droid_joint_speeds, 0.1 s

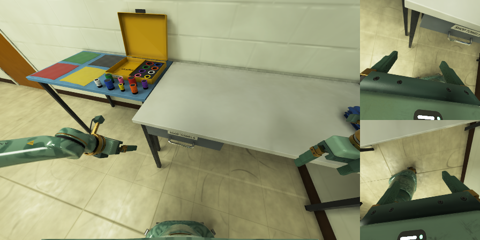R joints 114 103 -103 133 125 -113 80, 310 -431 930, 0 0 -100, -22 -98 0, 109. L joints 89 73 -109 133 56 -57 77, 439 251 833, 47 -23 -85, -30 -95 9, 110. Torso joints 267. Base. Head 0 49. Camera 174 0 1299, 66 0 -75, 0 -100 0

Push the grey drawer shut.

done
